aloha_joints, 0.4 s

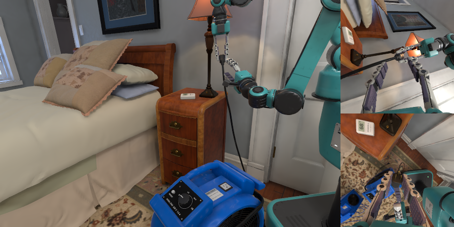R joints 34 14 106 -7 93 73, 417 -479 968, -12 -7 -99, -95 30 9, 27. L joints -41 58 165 115 47 -11, 420 -384 919, 8 -95 31, 9 31 95, 60. Torso joints 19. Camera 796 526 1052, -9 -93 -34, -99 12 -5
[-0.715, 1.014, 2.876, 2.007, 0.820, -0.190, 0.51, 0.596, 0.247, 1.851, -0.125, 1.624, 1.269, 0.23, 0.019]

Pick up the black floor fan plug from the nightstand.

[-0.811, 1.185, 2.878, 2.373, 0.811, -0.329, 0.45, 0.595, 0.251, 1.865, -0.108, 1.632, 1.264, 0.13, 0.019]
